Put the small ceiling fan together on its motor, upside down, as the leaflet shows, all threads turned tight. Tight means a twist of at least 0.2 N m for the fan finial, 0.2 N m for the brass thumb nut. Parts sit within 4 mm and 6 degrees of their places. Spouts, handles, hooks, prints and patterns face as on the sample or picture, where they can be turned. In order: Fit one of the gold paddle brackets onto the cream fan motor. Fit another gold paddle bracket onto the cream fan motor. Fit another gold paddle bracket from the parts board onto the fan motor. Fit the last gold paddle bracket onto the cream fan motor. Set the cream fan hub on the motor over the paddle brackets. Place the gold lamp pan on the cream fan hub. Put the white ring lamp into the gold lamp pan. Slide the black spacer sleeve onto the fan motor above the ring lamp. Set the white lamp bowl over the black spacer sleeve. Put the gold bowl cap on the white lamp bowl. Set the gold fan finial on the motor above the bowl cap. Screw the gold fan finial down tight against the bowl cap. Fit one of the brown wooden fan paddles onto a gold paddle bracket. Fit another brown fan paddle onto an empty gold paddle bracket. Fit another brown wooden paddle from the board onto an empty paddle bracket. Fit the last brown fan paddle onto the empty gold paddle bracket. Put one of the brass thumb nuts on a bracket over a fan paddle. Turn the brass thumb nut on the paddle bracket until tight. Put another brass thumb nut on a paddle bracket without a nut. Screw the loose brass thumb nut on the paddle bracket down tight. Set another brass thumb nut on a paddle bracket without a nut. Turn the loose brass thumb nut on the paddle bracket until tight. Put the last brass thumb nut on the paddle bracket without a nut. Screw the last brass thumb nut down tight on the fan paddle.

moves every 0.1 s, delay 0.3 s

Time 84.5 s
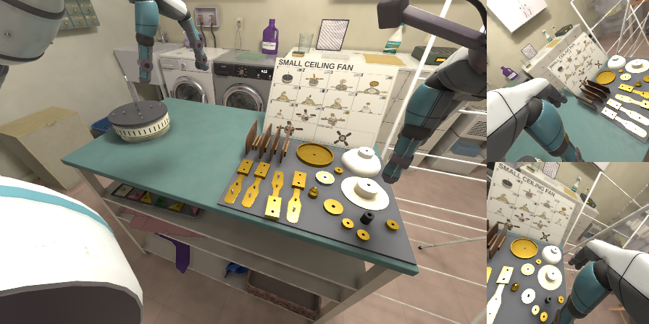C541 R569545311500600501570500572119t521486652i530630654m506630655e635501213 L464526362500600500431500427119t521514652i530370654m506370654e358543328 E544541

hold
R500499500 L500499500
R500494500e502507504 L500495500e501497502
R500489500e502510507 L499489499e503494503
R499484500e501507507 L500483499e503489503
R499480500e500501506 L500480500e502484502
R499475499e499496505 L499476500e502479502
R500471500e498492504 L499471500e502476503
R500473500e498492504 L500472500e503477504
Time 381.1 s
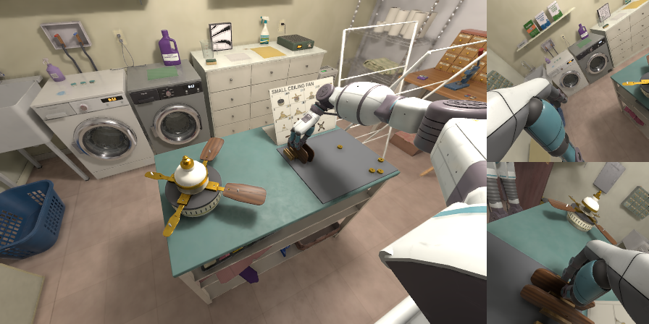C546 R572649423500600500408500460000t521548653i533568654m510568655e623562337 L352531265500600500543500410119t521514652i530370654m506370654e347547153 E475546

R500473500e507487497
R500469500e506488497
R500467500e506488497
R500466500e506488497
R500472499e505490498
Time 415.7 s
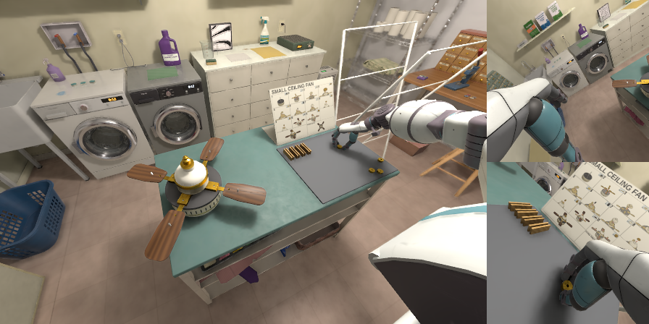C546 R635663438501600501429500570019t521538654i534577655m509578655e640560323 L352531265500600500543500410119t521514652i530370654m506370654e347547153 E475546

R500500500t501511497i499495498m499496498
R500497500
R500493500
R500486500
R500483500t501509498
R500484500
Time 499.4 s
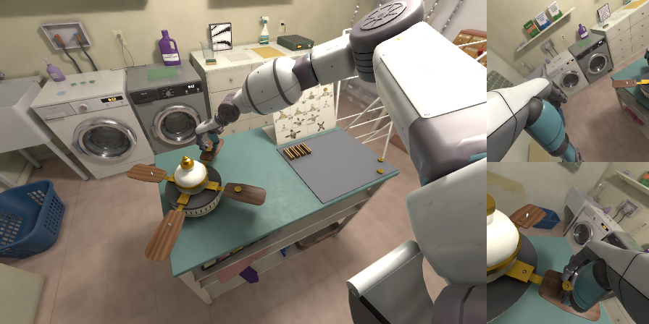C546 R463640407500600501408500538018t521538653i534577655m509576654e576526359 L352531265500600500543500410119t521514652i530370654m506370654e347547153 E475546

R500499501499470501500t500498500m500504500
R500501501499466500500m500500501
R499500501500463500500e476526503
R499501501500457500500m500498500
R499500501500452499500e449515506
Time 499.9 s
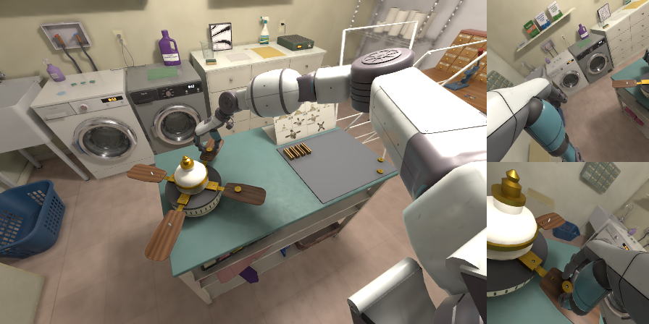C546 R463640408500600501400500502031t521532653i533583655m509584654e581546359 L352531265500600500543500410119t521514652i530370654m506370654e347547153 E475546

R498502500500448499500
R497500501500447499500e429506503
R498500500500447498500
R498499500501447498500e424498496
R498500500501447497500
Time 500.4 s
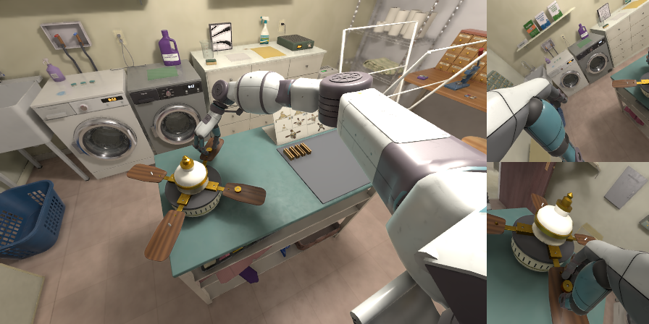C546 R464640408499600501421500439030t521533653i533583655m509583654e562557361 L352531265500600500543500410119t521514652i530370654m506370654e346547153 E475546

R498499500501448497500
R499500500501454497500e452494491
R499499501502462497500
R500498502502474498500
R500498501501483498500
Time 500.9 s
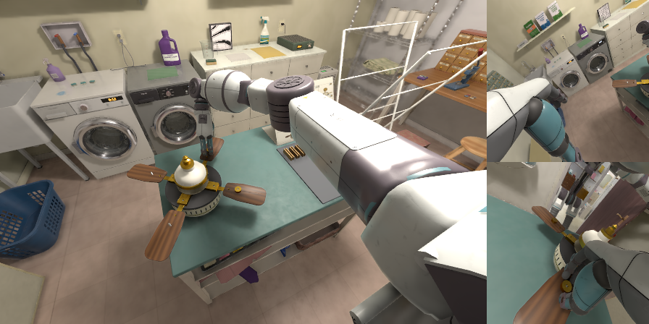C546 R463640408497600499510499400029t521533653i533583655m509583654e529558358 L352531265500600500543500410119t521514652i530370654m506370654e347547153 E475546

R501500501501492498500
hold
hold
hold
Rt500502500i500496500m500497500
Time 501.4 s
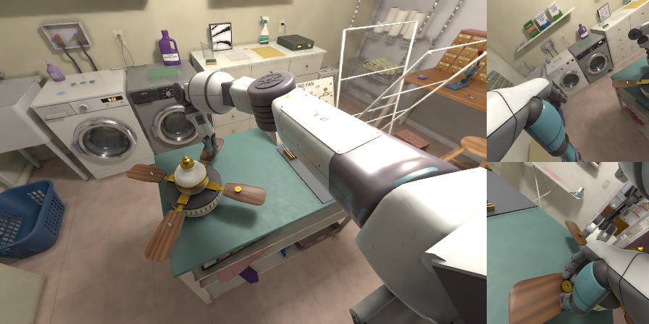C546 R463640408499600499550499414029t521533653i533583655m509583654e520556356 L352531265500600500543500410119t521514652i530370654m506370654e347547153 E475546

R501499500501501500500t500504500i500494500m500495500
R501499500501502500500
R500500501501504500500t500503500i500494499m500495500
R500501501500507500500t500503501i500494500m500495500
R500501500500511500500i500499500m500500499
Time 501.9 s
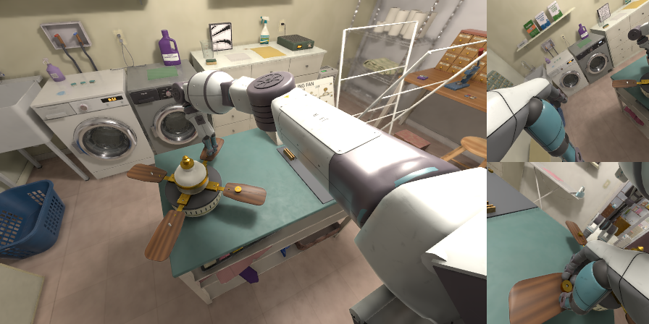C546 R463640408500600500550500413025t521534653i533580655m509580654e521555356 L353531265500600500543500410119t521514652i530370654m506370654e347547152 E475546

R500500501500520500500t500504501m500501500
R500501501500530500500t500504499i499496499m500497499e517503504
R501501501500540501500t501513496i499490497m500492498
R501500501500547501500t502519493i498487496m499489496e548501509
R501500501500551502500t502521493i498486496m499489496
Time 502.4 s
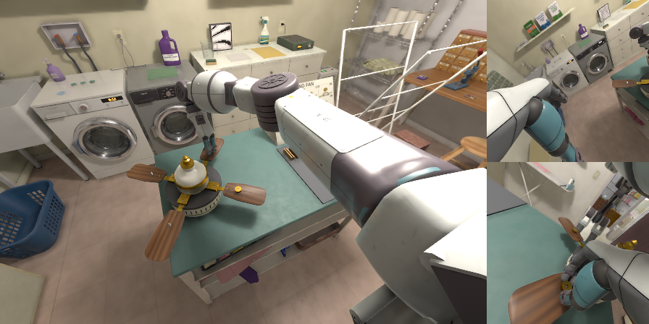C546 R463640408501600501534501406019t521538654i534576655m509578654e523557357 L353531265500600500543500410119t521514652i530370654m506370654e347547153 E475546

R501500501500552502500t503523492i497486495m499489495e568499506
R501500501500553502500t503523492i497485495m500489495
R501500501500553502500e571494500
R501500500501552502500
R501500500501551502500e561485495
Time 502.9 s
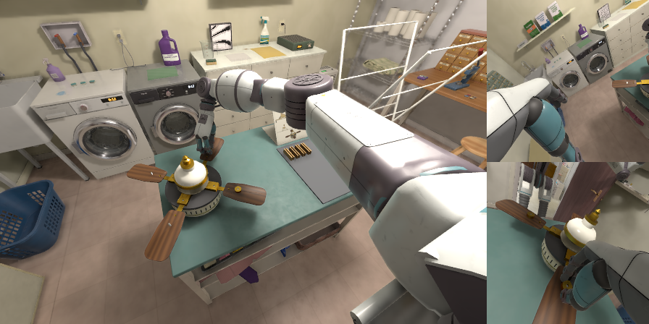C546 R463640408501600501456502410013t521541653i535574655m509575654e546557361 L352531265500600500543500410119t521514652i530370654m506370654e347547153 E475546

R501500500501546502500
R501499500501540502500e535477495
R501500500501535502500
R501500500501529502500e513470498
R500500500501524501500
